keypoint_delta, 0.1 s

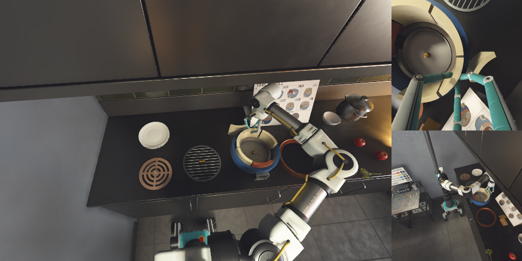R 327 825 554, -2 100 -1, -8 1 100, 8, tips 0 -17 199, 6 5 197, -4 5 197. Base. Head -6 56. Camera 1852, 0 83 55, 100 1 0

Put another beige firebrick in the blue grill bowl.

R500499500501499477498499521t500539482i487477490m513476490 B500500500 E500500
